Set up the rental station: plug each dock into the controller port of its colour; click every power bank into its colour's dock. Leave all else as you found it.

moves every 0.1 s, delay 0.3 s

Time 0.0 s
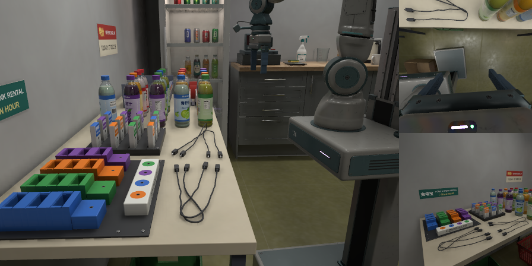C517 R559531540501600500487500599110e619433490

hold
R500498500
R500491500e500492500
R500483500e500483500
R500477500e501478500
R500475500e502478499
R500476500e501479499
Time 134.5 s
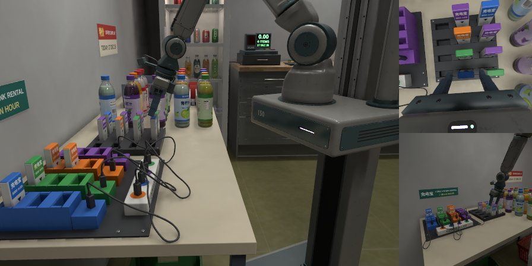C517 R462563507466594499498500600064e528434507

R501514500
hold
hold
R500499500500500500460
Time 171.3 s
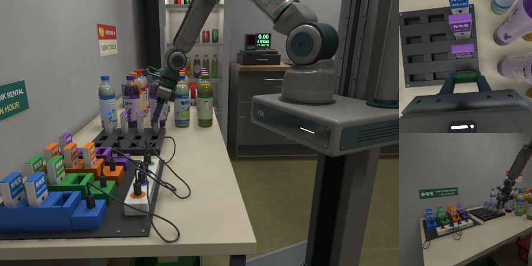C517 R462574527466594499498500600045e529445526

R486472476
R478477465
R474480459e487493477
R473481456e485496476
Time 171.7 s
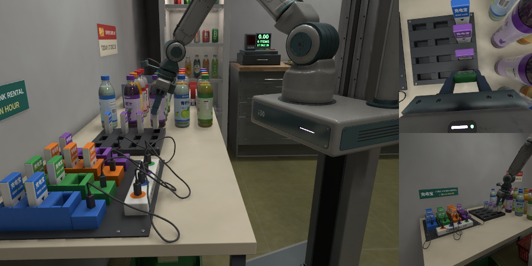C517 R460563524466594499498500600045e534439524

R473482455e485497475
R472482455e485498475
R472481456e485500477
R473481456e486502478
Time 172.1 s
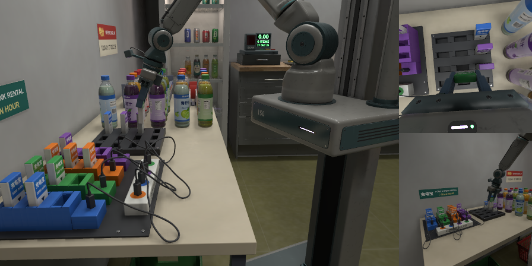C517 R449555506466594499498500600045e528437513

R473481455
R476483453
R480486451
R486489449
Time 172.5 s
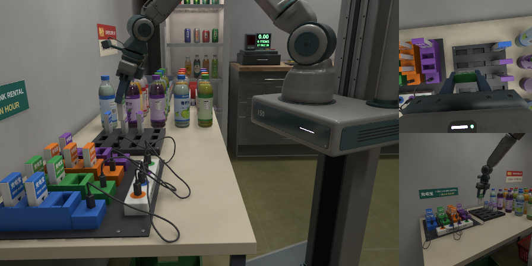C517 R436547487466594499498500600045e522437503

R492491447
R498495446e491502471
R503498446e492502472
R505499445e494502470
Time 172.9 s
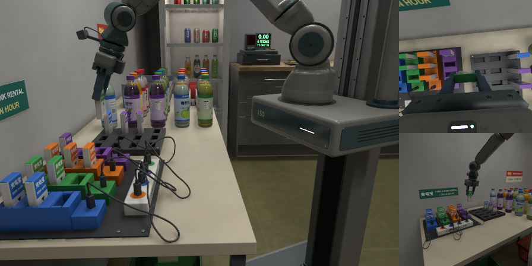C517 R428541465466594500498500600045e516438490

R506499445e494503468
R506499445e494505468
R506500446e494506468
R506504447e494509468
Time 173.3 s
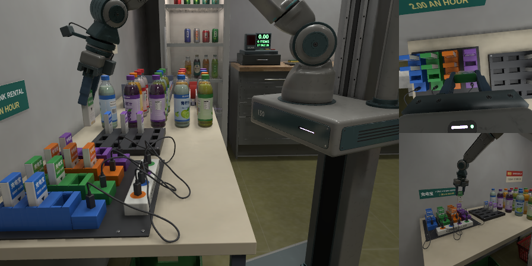C517 R429540441466594500498500600045e513439477

R506509450e493513469
R504523462e490517474
R503536477e487520479
R501537490
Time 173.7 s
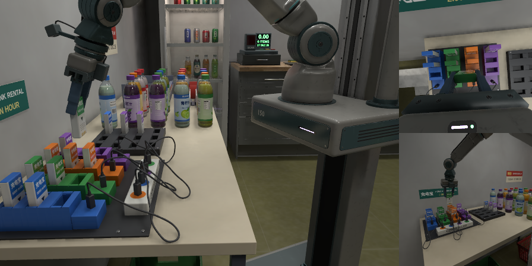C517 R431542418466594500498499600045e510443463

R501530497
R501516500
R500505501
hold
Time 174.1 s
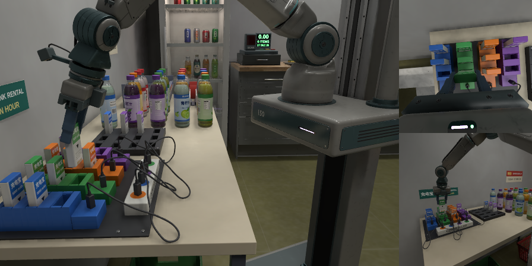C517 R432556409466594500498499600045e506451456

hold
R500507500
R500514500
R500519500
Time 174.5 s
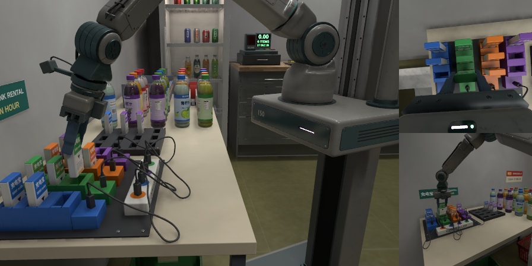C517 R432559409466594500498500600045e505452456

R501520500
R501522500
R500522500
R499519500
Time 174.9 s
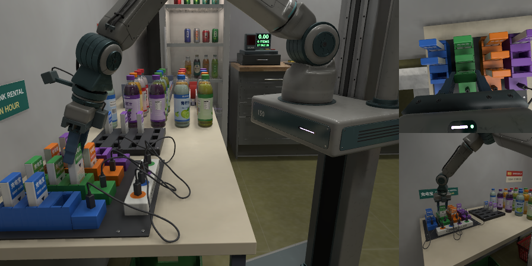C517 R432566409466594500498499600045e504455454

R500515501
R500514501
R500513501
R500506501
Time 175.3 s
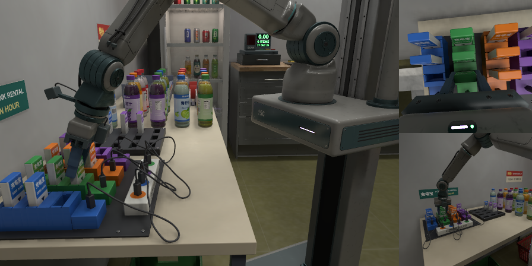C517 R432572409465594500498499600046e502459451

R500500501e499500506
R500498501
hold
hold
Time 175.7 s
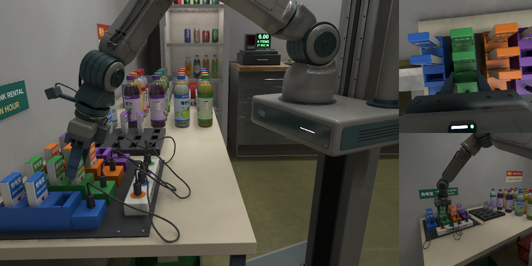C517 R432572409465594500498499600045e502458452

R500498500500500499519
hold
hold
hold
R500493500
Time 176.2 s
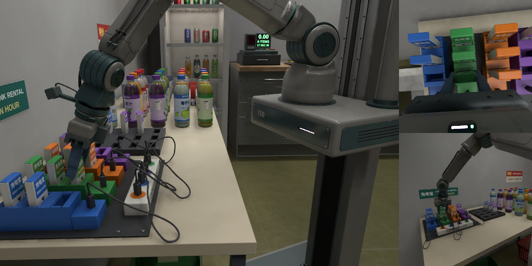C517 R432571409465594500498499600064e502458452

R500480501
R501473508
R503476518
R504482532
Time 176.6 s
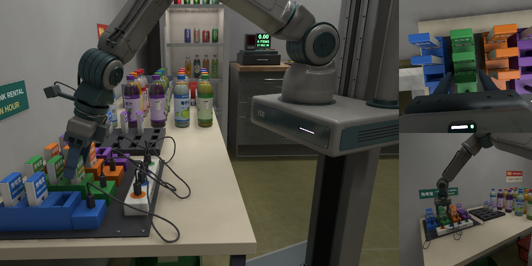C517 R432569409466594500498499600064e503456454

R505488544
R506494552
R506498555e507486533
R506500554e507489534
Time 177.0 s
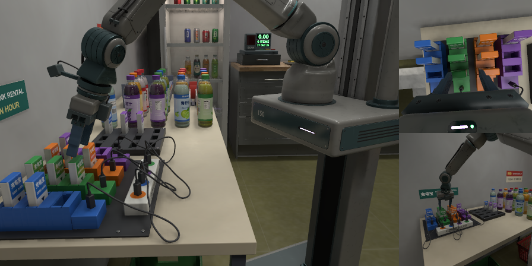C517 R433560419466594500498500600064e507447463

R506501554
R506501554
R506501554
R506501555
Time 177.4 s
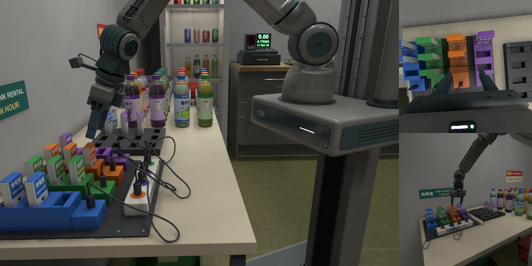C517 R436559442466594500498500600064e511442477

R506501555
R506501554
R506501553e511500538
R506501554e512502540
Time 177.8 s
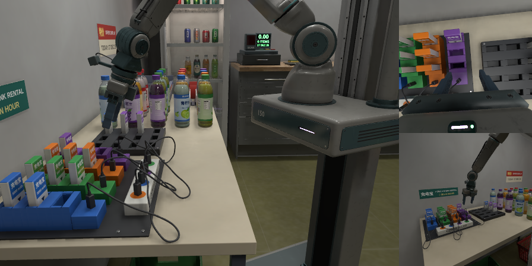C517 R439559466466594500498500600064e515439490

R506501555e514504539
R506501554e515506538
R506502554e516508538
R506504554e515510537
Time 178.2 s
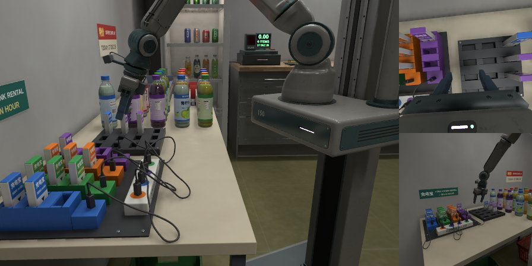C517 R442559490466594499498500600064e521440507

R506506553e515512536
R505507547e514513532
R504506537e511512525
R503504523e508508516
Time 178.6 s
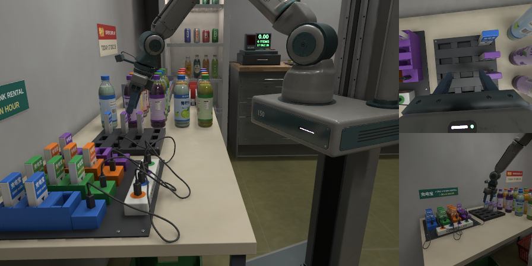C517 R445561513466594499498500600064e527444523

R502502510
R500500502
hold
hold
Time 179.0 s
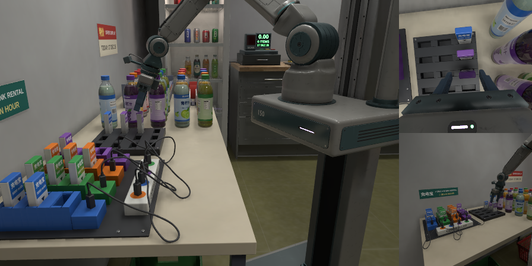C517 R447563527466594499498500600064e531448531

hold
R500511499
R500522499
R500526500
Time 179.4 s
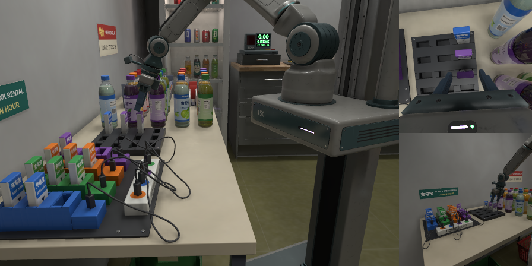C517 R447563527466594499498500600064e531448531

R500523500
R500514500
hold
hold
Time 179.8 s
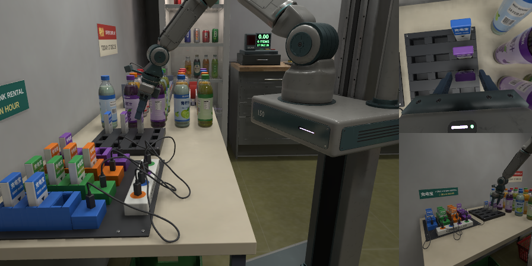C517 R447573527466594499498500600064e526452530

R501499500500500500460
R500500500500500500460
R500500500500500500460
hold
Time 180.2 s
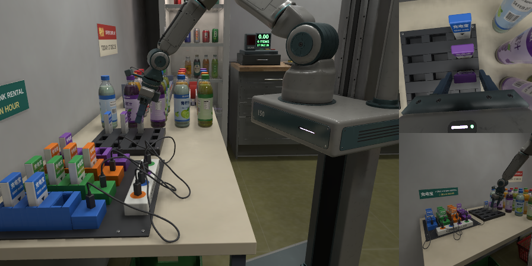C517 R447574527466594499498500600064e525453530

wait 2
R500500500500500500460
R500499500500500500490
R500499500500500500490
R500500500500500500490
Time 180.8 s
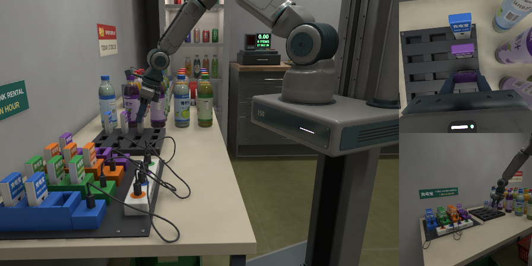C517 R447574527466594499498500600045e525453530

R500500500
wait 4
R500487500
R499475498
R497473489
R493479478
R487486465
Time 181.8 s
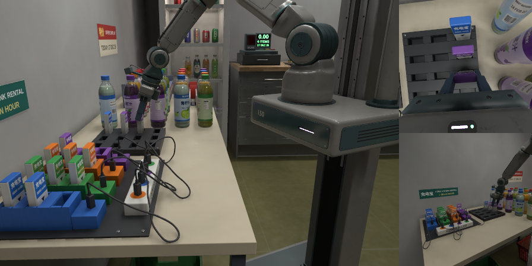C517 R447569526466594499498500600045e527450530

R485491455e484493473
R483494450e481495470
R483494450e481496469
R483494451e482498469
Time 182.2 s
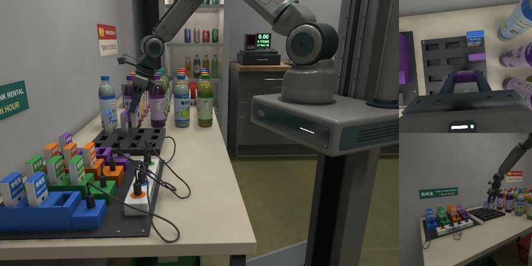C517 R442562513466594499498500600045e524446521

R483494451e483500469
R483494450e484502470
R482493450e485503470
R483494450e485505471
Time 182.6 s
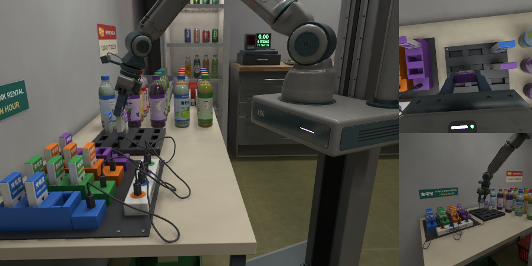C517 R434560491466594500498500600045e516445508

R483494450e485506472
R483495451e486508472
R484496454e486510473
R488502464
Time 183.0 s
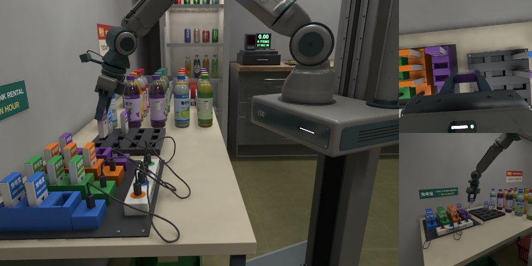C517 R426557469466594500498500600045e509447495

R492507476
R496506488
hold
hold
